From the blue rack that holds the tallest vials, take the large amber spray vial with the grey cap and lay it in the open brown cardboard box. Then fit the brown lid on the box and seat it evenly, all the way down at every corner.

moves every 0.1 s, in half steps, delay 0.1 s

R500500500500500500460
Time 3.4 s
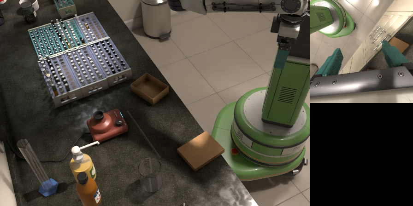C548 R584675451500600500466500406094e511637484

R490508504500500500460e492516504
R472520510500498500460e474532512
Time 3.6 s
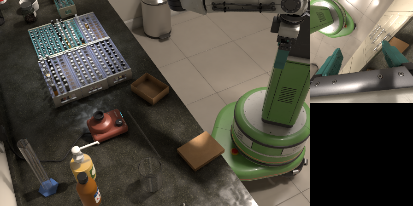C548 R583676451500600500466500406094e511637484

R446538520500496500500e446534524
R424554526500494500500e424530536
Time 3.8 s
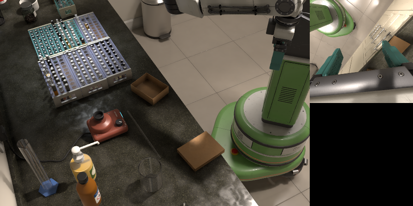C548 R578680453500600500468500405088e506641487

R410566533500492500460e406518549
R404570535500492500460e404512557
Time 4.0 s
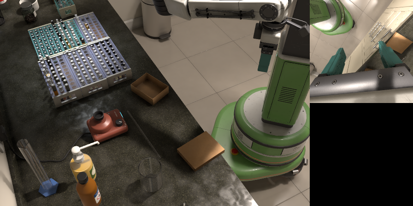C548 R571685455500600500470500405074e501643489

R400570537500492500460
R398568535500492502465
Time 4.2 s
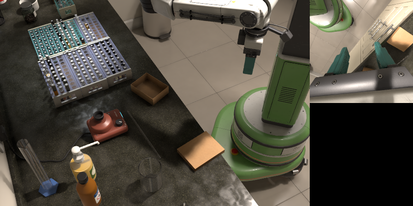C548 R558694460500600500473500404052e486646498

R394562533502492504500
R390554529502494506500
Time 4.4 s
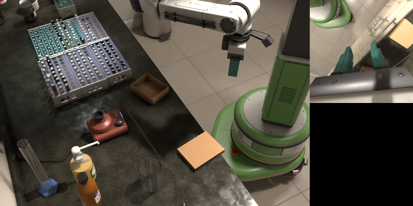C548 R547701463499600500476500403034e478649506

R384546525502494508500
R380538523502494510500
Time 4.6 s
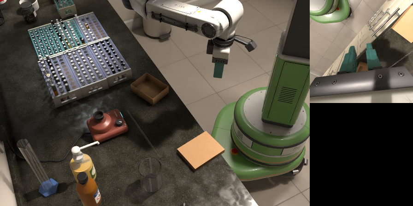C548 R538705465497600500478500403026e474650510

R376532519502496512500e448502572
R374524517502496514500
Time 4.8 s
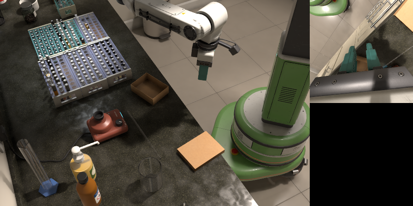C548 R522710468492600501480499402026e465650522

R372518513502496516500
R370512511502498518500
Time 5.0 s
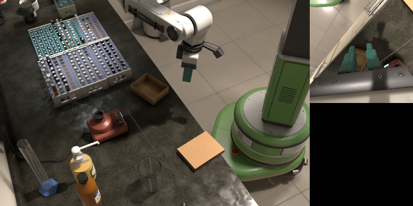C548 R512711469488599501481499402026e462650526

R370506509504498518500
R368500505504498520500
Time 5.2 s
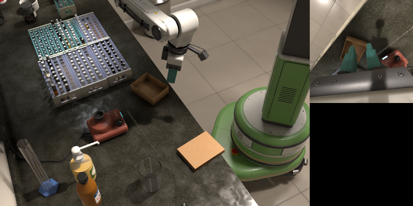C548 R498713470482598502482499402026e458647532

R368498503504498520500e480474538
R368496503502498522500
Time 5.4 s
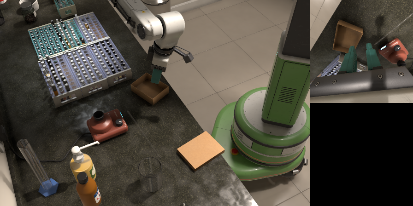C548 R481713471474596504483499401026e455642539

R370494503502498522500
R370492503502498522500
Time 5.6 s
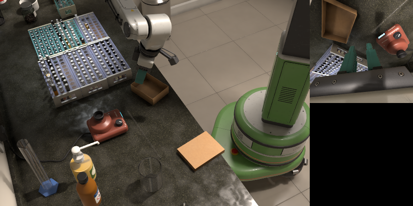C548 R470712471468595504484499401026e454641541

R368492503504498522500
R368494503504498522500
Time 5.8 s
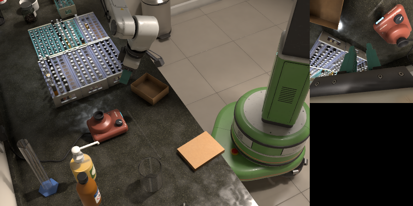C548 R453712472459591506485499401026e452636544

R370492501502498522500e496492512
R370494503502498522500e496494512
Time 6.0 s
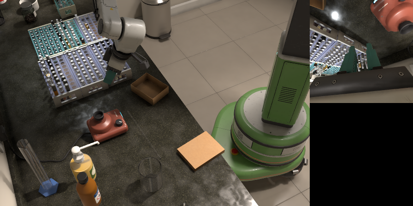C548 R443711472454588506485499401026e452635545

R372496503502498520500e498498506
R378500505502498518500e500500500
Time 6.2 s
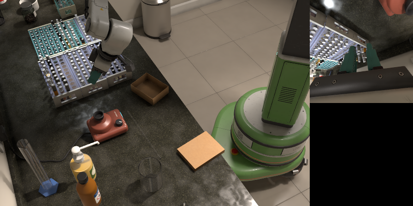C548 R429711472447585507486499401026e451635546

R388508507502498516500
R400514509502498514500
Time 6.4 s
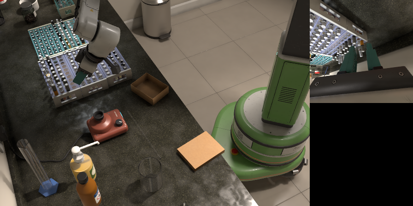C548 R413711473441580508487500401026e451635546

R420516506500498510500
R442514504500498508500
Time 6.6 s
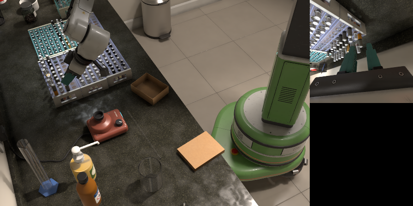C548 R406713474439578508487500401026e451636546

R466510502
R486504500500498502500
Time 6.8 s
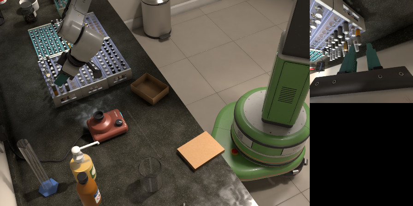C548 R400714475437577508488500401026e452637546

R498500500
hold
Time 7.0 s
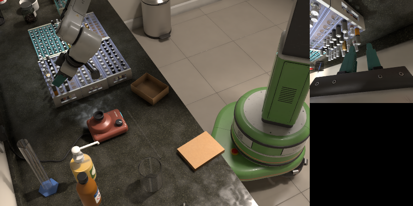C548 R399714475436577507488500401026e452638545

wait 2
R500502500500500500495
R492514506
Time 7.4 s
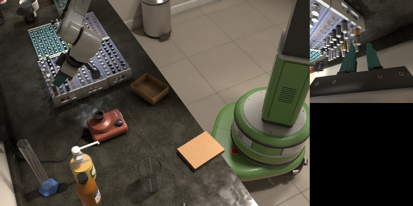C548 R399714475436577507488500401026e452638545

R482526510
R476534512
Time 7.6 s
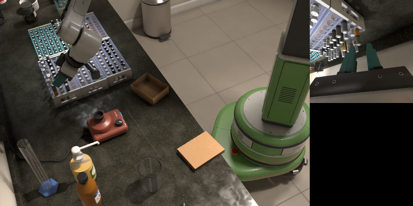C548 R399715475436577507489500401024e452638545

R478536510500500502500
R482530508
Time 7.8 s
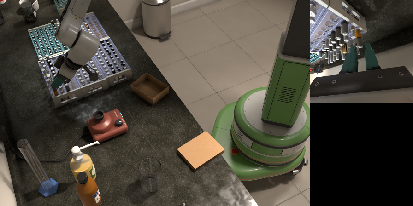C548 R396719476436577507488500401021e452641546

R488522504
R494512502
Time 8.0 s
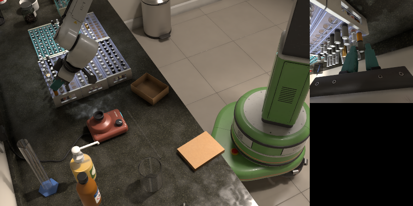C548 R394722477436576507488500401021e452643545

hold
hold
